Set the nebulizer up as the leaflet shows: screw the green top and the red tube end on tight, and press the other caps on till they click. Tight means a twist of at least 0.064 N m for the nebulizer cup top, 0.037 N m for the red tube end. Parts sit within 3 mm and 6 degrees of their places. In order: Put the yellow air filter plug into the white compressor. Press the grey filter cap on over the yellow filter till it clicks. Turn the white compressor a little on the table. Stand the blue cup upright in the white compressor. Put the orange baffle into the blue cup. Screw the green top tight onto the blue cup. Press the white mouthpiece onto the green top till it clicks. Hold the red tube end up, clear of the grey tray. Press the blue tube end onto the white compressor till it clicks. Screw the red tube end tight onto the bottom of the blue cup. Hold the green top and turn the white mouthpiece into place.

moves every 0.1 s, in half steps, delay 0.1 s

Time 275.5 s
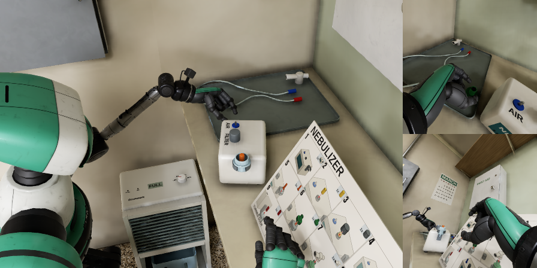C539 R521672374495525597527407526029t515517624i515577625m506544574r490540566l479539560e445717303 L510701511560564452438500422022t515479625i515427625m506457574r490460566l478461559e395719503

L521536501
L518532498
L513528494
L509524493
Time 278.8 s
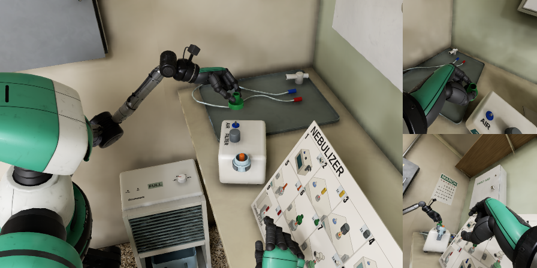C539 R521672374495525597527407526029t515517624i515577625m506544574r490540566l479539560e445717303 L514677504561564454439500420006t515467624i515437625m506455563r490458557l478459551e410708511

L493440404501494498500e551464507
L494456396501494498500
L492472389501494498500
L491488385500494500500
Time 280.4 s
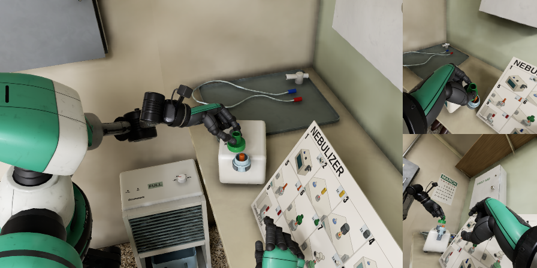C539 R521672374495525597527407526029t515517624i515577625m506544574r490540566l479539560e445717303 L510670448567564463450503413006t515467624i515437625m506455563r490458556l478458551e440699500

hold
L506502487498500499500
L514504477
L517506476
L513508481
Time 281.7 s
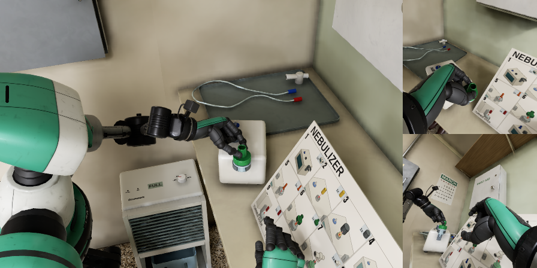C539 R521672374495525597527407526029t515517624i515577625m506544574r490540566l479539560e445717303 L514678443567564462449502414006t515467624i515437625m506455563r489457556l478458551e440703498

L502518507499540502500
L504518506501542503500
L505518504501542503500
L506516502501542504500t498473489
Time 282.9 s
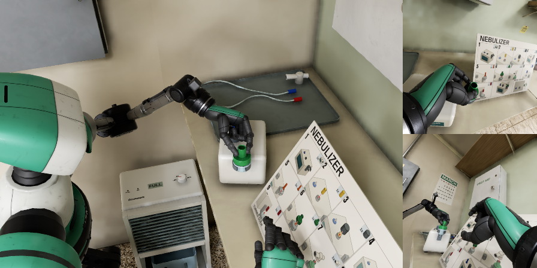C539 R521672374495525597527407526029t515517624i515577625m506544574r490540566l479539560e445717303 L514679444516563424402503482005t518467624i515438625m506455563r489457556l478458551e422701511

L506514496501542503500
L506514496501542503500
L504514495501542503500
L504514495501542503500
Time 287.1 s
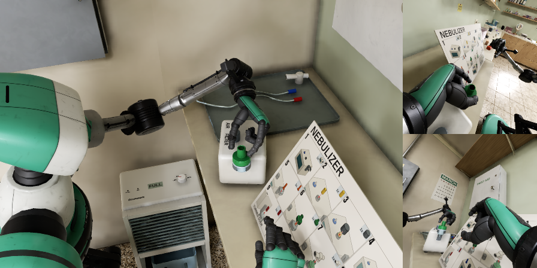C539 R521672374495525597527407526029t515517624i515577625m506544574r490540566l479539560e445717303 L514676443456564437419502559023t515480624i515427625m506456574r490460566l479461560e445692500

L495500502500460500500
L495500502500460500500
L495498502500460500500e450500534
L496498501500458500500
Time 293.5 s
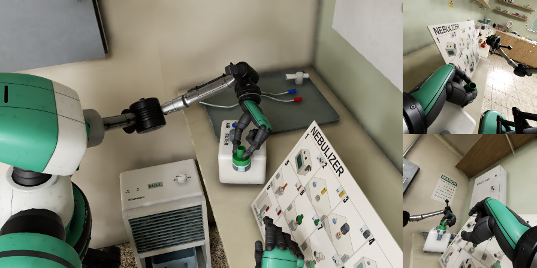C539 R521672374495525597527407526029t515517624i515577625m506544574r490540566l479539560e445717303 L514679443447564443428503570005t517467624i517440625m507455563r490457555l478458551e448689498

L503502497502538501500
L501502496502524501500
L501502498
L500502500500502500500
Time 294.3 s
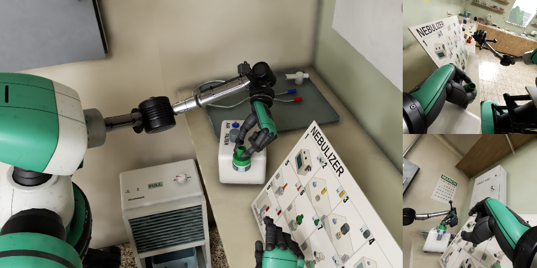C539 R521672374495525597527407526029t515517624i515577625m506544574r490540566l479539560e445717303 L515679443437564456445502583005t515467624i517440625m507455563r490457555l478458551e457682490

Lt500492498i502509497
Lt500501500i501499500
Lt500501500i500499500
Lt500501500i500499500
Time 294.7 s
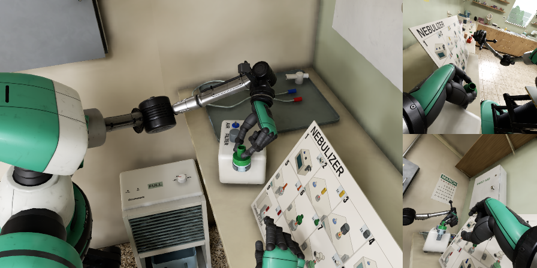C539 R521672374495525597527407526029t515517624i515577625m506544574r490540566l479539560e445717303 L515679443436564456445502583008t516469624i517437626m507455563r490457555l478458551e457682490

Lt500502500i500499500
Lt500505500i500495500m500501502r500501502l500501501
Lt500511500i499489499m500501505
Lt499508500i498491499m500502507r500501505l501502505
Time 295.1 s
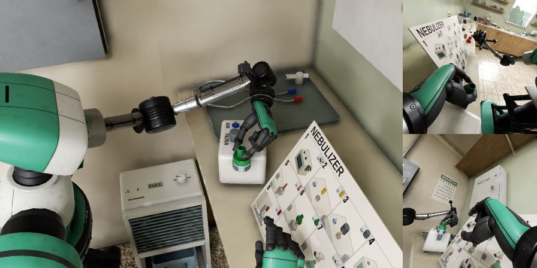C539 R521672374495525597527407526029t515517624i515577625m506544574r490540566l479539560e445717303 L515679443436564456445502584013t515473624i517434626m507455564r490458556l478459551e457682489

Li498495500m500501507r500501504l501501503
L500498500500498500500m500500506r500501507l501501506
L501492503500484500500
L502488507500470500500r500501504l500501504
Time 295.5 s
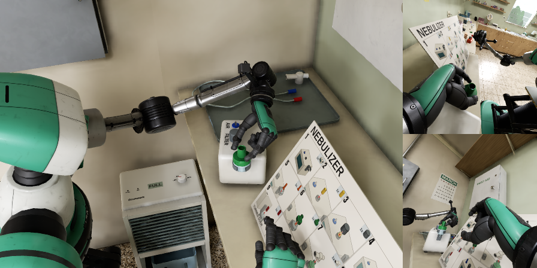C539 R521672374495525597527407526029t515517624i515577625m506544574r490540566l479539560e445717303 L515679443437564456444502583023t515479624i515427625m507457573r490459563l479460557e457682490

L499490510500460500500r500500502
L495496507500460500500e451526551
L494498504500460500500
L495500502500460500500
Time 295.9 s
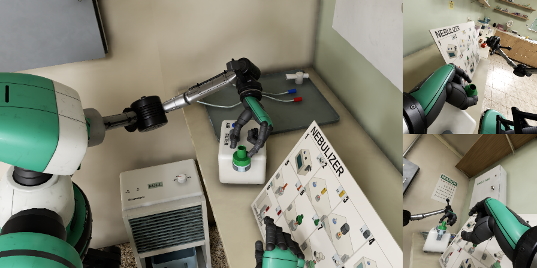C539 R521672374495525597527407526029t515517624i515577625m506544574r490540566l479539560e445717303 L515677444451564441424502565023t515480624i515427626m507456574r490460566l478461559e449687498

L495500502500458500500
L494500504500458500500
L492498504500460500500
L493498502500460500500
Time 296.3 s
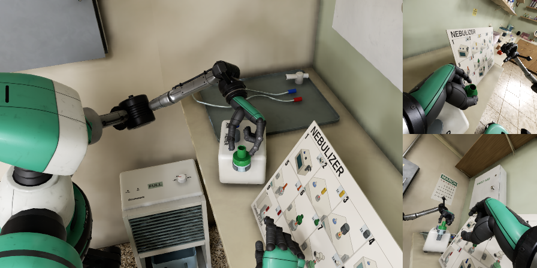C539 R521672374495525597527407526029t515517624i515577625m506544574r490540566l479539560e445717303 L515677444471564429408502539023t515480624i515427626m507456574r490460566l478461559e438691507

L493498502500460500500m500500501
L493500502500460500500
L493500502500460500500
L494500500498460499500
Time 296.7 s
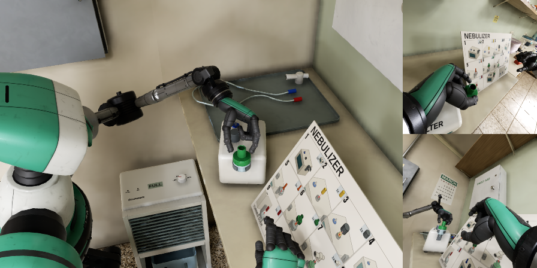C539 R521672374495525597527407526029t515517624i515577625m506544574r490540566l479539560e445717303 L514677444492564424401502512023t515480624i515427626m507456574r490460566l478461559e428691513

L494500500500460500500
L494500500500460500500
L494498500500458500500
L494498498500458500500
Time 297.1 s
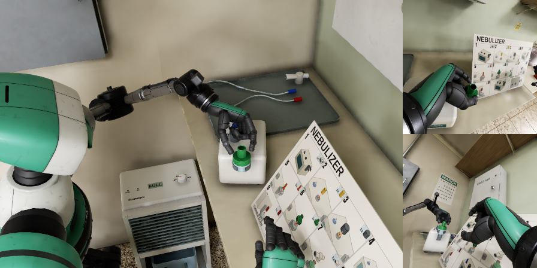C539 R521672374495525597527407526029t515517624i515577625m506544574r490540566l479539560e445717303 L514677444515564424402502483023t515480624i515427626m507456574r490460566l478461559e420689518

L494500498500460500500
L495500496500460500500
L495500496500460500500
L495498496500460500500
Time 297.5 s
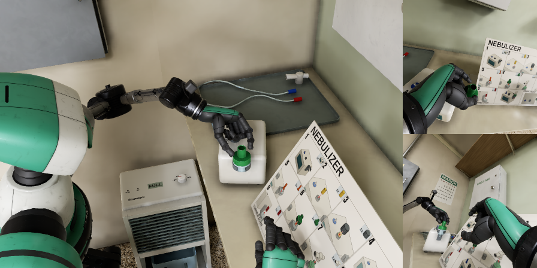C539 R521672374495525597527407526029t515517624i515577625m506544574r490540566l479539560e445717303 L514677444533564431409502458023t515480624i515427626m507456574r490460566l478461559e419688519

L495500496499460502500
L495500496500458500500e543506479
L496502494500458500500
L496504494502460501500
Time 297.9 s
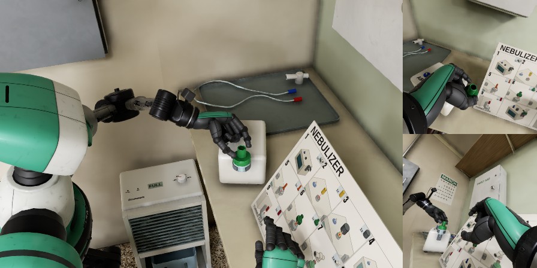C539 R521672374495525597527407526029t515517624i515577625m506544574r490540566l479539560e445717303 L513677444554563445428502431023t515480624i515427626m507456574r490460566l478461559e425689515

L496506494502460501500
L496506494500462500500
L498504495500476500500
hold
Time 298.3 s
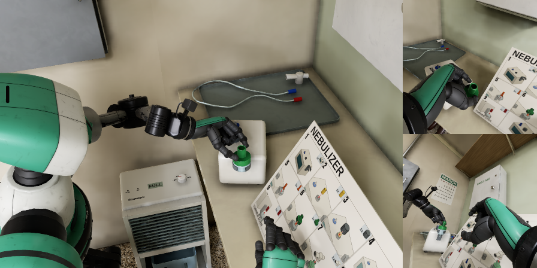C539 R521672374495525597527407526029t515517624i515577625m506544574r490540566l479539560e445717303 L513678443567563461449502414023t515480624i515427626m507456574r490460566l478461559e436691508

hold
hold
Lt500498501i500503500
L500500500t500496501i500506500
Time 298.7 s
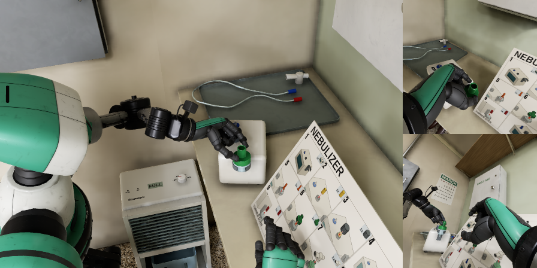C539 R521672374495525597527407526029t515517624i515577625m506544574r490540566l479539560e445717303 L513678443568563462450502413023t515479624i515427626m507456574r490460566l478461559e438692506

Lt500496500
Lt500494500i500506500
Lt500494500i500506500
Li500506500
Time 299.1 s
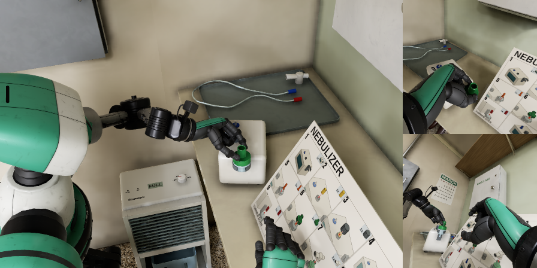C539 R521672374495525597527407526029t515517624i515577625m506544574r490540566l479539560e445717303 L513678443567564462450502413014t515474625i515434626m507456574r490460566l478461559e438692507

Lt500495500i500506500
Lt500495500
Lt500493498i501508498m500500499
Lt502481493i504520492m500500497r500500497l501499498
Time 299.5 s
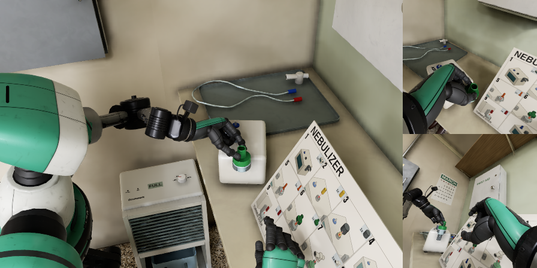C539 R521672374495525597527407526029t515517624i515577625m506544574r490540566l479539560e445717303 L513678443567564462450502413009t515471625i515437626m507456574r490460566l478461559e438692507

Lt504470487i506530485
Lt504467485i506531484m500500497r500500497l501500497
L500500500500502500500t504466485i505531484m500500497r500500497l500500498
L501506503500516500500m500500497l500500498
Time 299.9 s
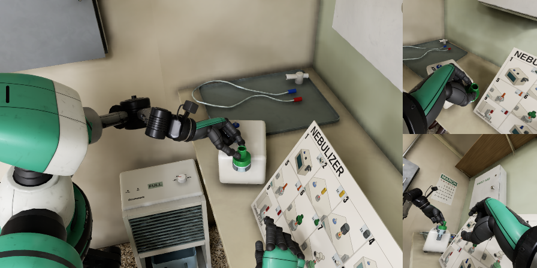C539 R521672374495525597527407526029t515517624i515577625m506544574r490540566l479539560e445717303 L513678443567564462450502414006t515469624i516440625m507456571r490460563l479461557e438692507

L502510505500530500500m500500497r500500497l500500498
L502516505499540502500m500500497r500500497l501499498e434490545
L505518504499542502500
L505522504499542502500m500500497r499499497l500499498
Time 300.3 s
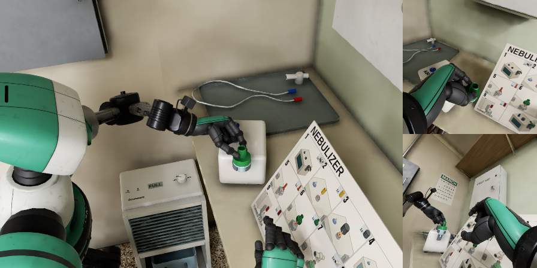C539 R521672374495525597527407526029t515517624i515577625m506544574r490540566l479539560e445717303 L513679444558563449433502426005t517468624i517440625m507456567r491460559l479460554e430691512

L506524502501542503500
L506524502501542503500m500500497l500500498
L508520501501542504500
L508520501501542504500t500468486i505531484m500499498r500499499l500499499
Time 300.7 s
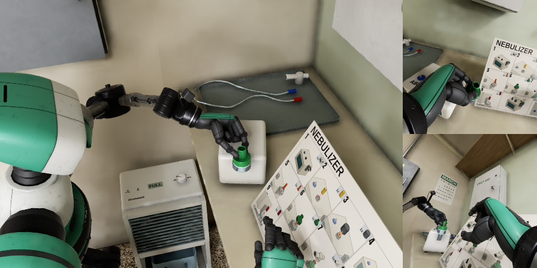C539 R520672374495525597527407526029t515517624i515577625m506544574r490540566l479539560e445717304 L513680445542563435414503448005t519468624i517440625m507456564r490459557l479459552e419687519

L507520498501542504500
L507520498499542504500
L505520498499542504500r500498499
L506520496501542504500
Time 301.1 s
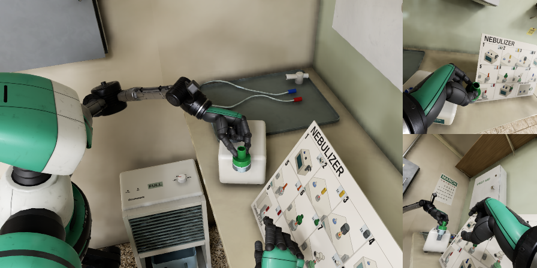C539 R521672374495525597527407526029t515517624i515577625m506544574r490540566l479539560e445717304 L514680445522563425403503475006t519469624i516441625m507455563r490458556l478458551e416685520

L506520496501542504500
L506520496501544504500
L505520493501544503500
L503520492503544503500
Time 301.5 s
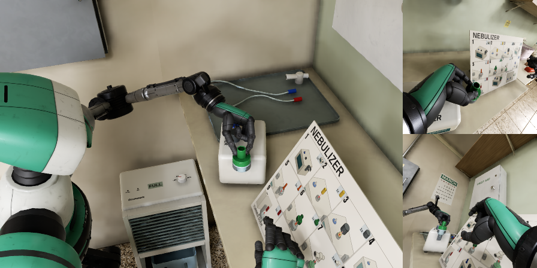C539 R521672374495525597527407526029t515517624i515577625m506544574r490540566l479539560e445717304 L515680445502563422400504500006t520469624i516441625m507455563r490457556l478458551e420688518

L503520492502544505500
L503520492502544505500
L503520492503544503500
L501520492503544503500
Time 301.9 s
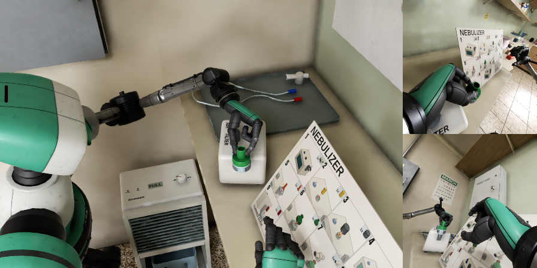C539 R521672374495525597527407526029t515517624i515577625m506544574r490540566l479539560e445717304 L515680445477563426405504532006t520469624i516441624m507455563r490457556l478458551e430690512

L501520492503544503500
L499520489502544505500
L499518491503544503500
L499518491503544503500
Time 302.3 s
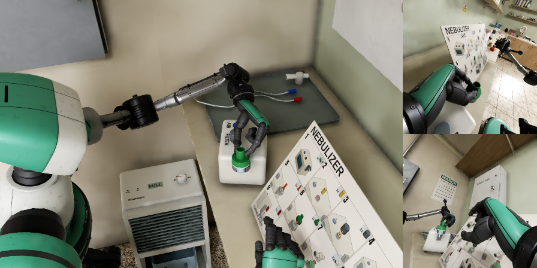C539 R521672374495525597527407526029t515517624i515577625m506544574r490540566l479539560e445717303 L516680444457563436419503558003t518467624i516442624m507455563r490457556l478458551e442689504

L499516491503544503500
L499508491503542503500
L497500490502540501500t500476490i504524489
L496500492502526501500t500484494i503519492m500500501r500501501
